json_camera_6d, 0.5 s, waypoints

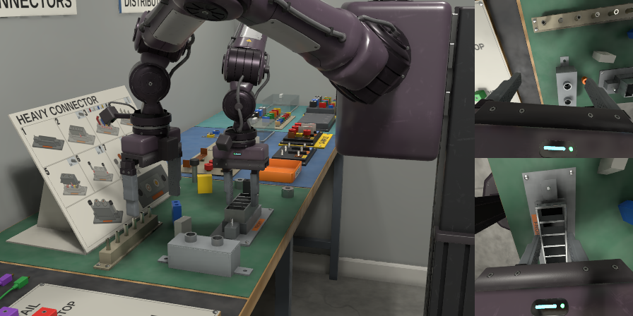R 10 89 1216, 3 97 25, -96 -5 29, 43. L -146 72 1003, 0 96 26, 49 -23 84, 110. Base. Camera 464, 0 -97 -26
{"right": {"position": [0.010, 0.089, 1.216], "rotation": [-0.291, 0.245, -0.925, -0.956, -0.048, 0.288], "gripper": 0.043}, "left": {"position": [-0.146, 0.072, 1.003], "rotation": [-0.874, -0.125, 0.470, 0.486, -0.231, 0.843], "gripper": 0.110}, "base": [0.000, 0.000, 0.000]}

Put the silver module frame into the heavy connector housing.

{"right": {"position": [0.010, 0.105, 1.219], "rotation": [-0.291, 0.246, -0.925, -0.957, -0.055, 0.286], "gripper": 0.033}, "left": {"position": [-0.147, 0.073, 1.003], "rotation": [-0.874, -0.125, 0.470, 0.486, -0.231, 0.843], "gripper": 0.110}, "base": [0.000, 0.000, 0.000]}
